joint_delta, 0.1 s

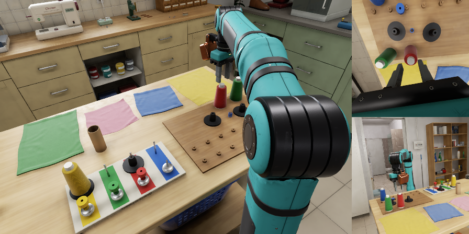R joints 46 3 89 0 88 -38, 499 -458 150, 0 0 -100, 15 99 0, 39. Camera 68 211 579, 58 -53 -63, -71 -71 -6

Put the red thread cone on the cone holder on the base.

R500500505499494500500
